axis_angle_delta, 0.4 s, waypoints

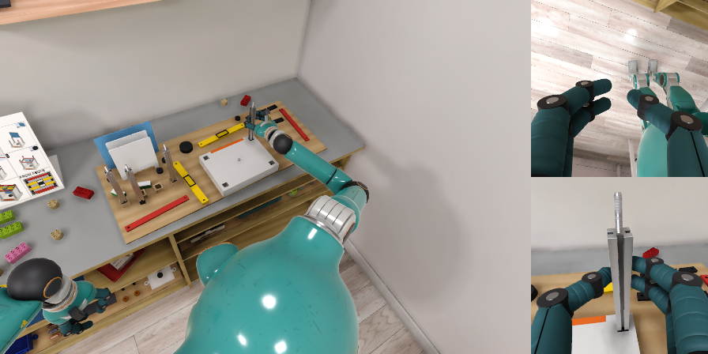R 514 -573 185, 90 -36 -25, -37 -93 2, 13, tips 0 -14 143, 12 16 146, -12 16 146. L 298 238 250, -1 -1 -100, -10 -100 1, 16, tips 0 17 145, 12 -16 147, -12 -17 146. Base. Camera -61 152 1001, 33 -51 -79, -77 -63 8

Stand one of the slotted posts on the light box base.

right position: 0.0 0.1 -0.7; rotation: 0.53 -0.52 0.67 0.1; gripper: 0.0; thumb: 0.0 2.8 -1.6; index: 0.0 -2.7 -1.3; middle: 0.0 -2.7 -1.4
left position: 0.0 0.0 0.0; gripper: 1.7; thumb: 0.0 0.0 0.0; index: 0.0 0.0 0.0; middle: 0.0 0.0 0.0
